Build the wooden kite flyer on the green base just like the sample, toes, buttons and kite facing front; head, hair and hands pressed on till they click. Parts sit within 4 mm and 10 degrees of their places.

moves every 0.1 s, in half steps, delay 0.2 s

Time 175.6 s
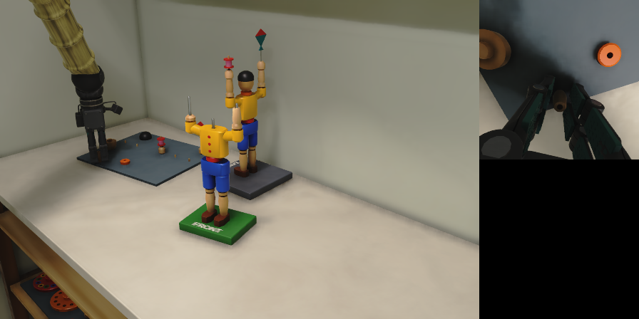C523 R391642598500600500529500404024e383494519

hold
R500500500500500500484
hold
hold
hold
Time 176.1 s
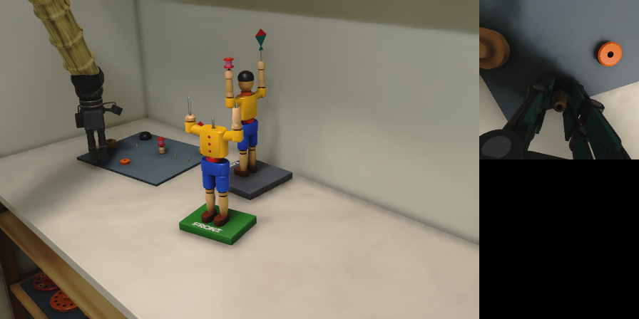C523 R391642598500600500529500404024e383494519

R500490500
R500476500e506486487
R503454497
R509432490
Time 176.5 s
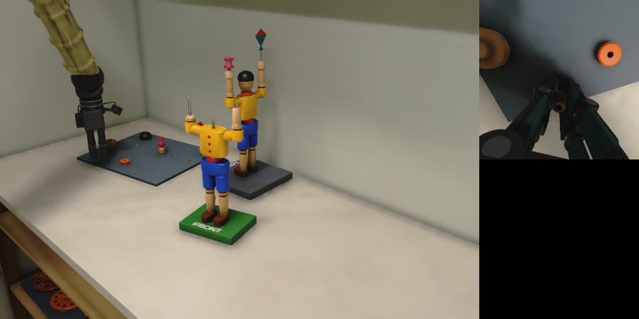C523 R391641598500600500529500404014e383494519

R522418474
R542418452
R559426435
R566434426e544446424
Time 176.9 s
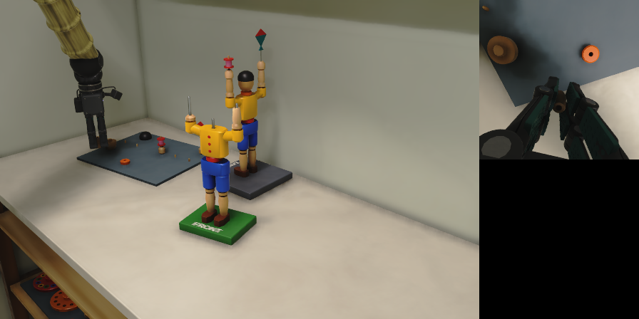C523 R393628595500600500529500404014e384484511

R571440422e547450420
R573440421e542454418
R572440419e537456416
R574440419e533458413
